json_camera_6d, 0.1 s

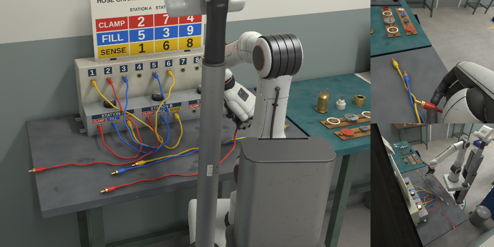R 197 -2 1724, -9 61 79, 89 41 -21, 0, tips 25 52 153, 26 82 155, 9 64 90, -14 60 80, -31 59 72. Base. Camera 926, 2 -87 -49
{"arm": {"position": [0.197, -0.002, 1.724], "rotation": [0.453, -0.683, 0.573, 0.887, 0.409, -0.213], "gripper": 0.000, "thumb": [0.025, 0.052, 0.153], "index": [0.026, 0.082, 0.155], "middle": [0.009, 0.064, 0.090], "ring": [-0.014, 0.060, 0.080], "little": [-0.031, 0.059, 0.072]}, "base": [0.000, 0.000, 0.000]}

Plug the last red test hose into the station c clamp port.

{"arm": {"position": [0.167, -0.018, 1.747], "rotation": [0.344, -0.709, 0.615, 0.918, 0.393, -0.060], "gripper": 0.000, "thumb": [0.026, 0.066, 0.146], "index": [0.028, 0.068, 0.148], "middle": [0.009, 0.063, 0.090], "ring": [-0.015, 0.060, 0.080], "little": [-0.031, 0.059, 0.072]}, "base": [0.000, 0.000, 0.000]}
